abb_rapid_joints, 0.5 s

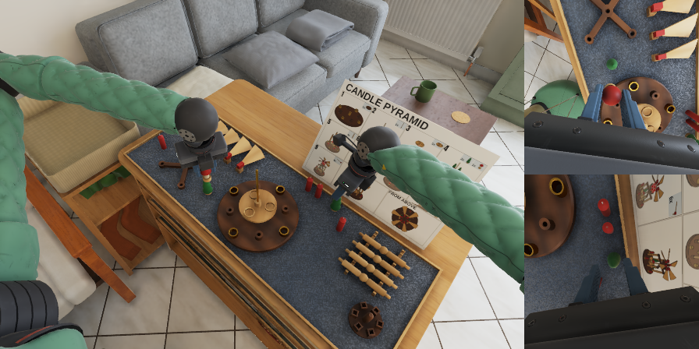R joints 115 30 -115 101 -65 64 -27, 771 -20 861, 0 21 -98, 100 -1 0, 37. L joints 117 61 -103 134 98 -96 -48, 557 271 921, 10 16 -98, 87 -49 1, 28. Torso joints 450. Camera 245 -160 1566, 48 38 -79, 63 -77 2
T_ROB_R: MoveAbsJ [114.9,30.2,-115.1,101.4,-65.3,63.7,-27.4], vmax, fine, tool0;
T_ROB_R: g_MoveTo 36.7;
T_ROB_L: MoveAbsJ [117.1,61.1,-102.6,134.2,98.2,-95.9,-48.2], vmax, fine, tool0;
T_ROB_L: g_MoveTo 28.3;
Set_torso [450.4];

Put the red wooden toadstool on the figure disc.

T_ROB_R: MoveAbsJ [114.9,30.1,-115.2,101.3,-65.4,63.7,-27.4], vmax, fine, tool0;
T_ROB_L: MoveAbsJ [114.2,49.3,-99.2,134.2,97.0,-91.1,-62.0], vmax, fine, tool0;
T_ROB_L: g_MoveTo 0.0;
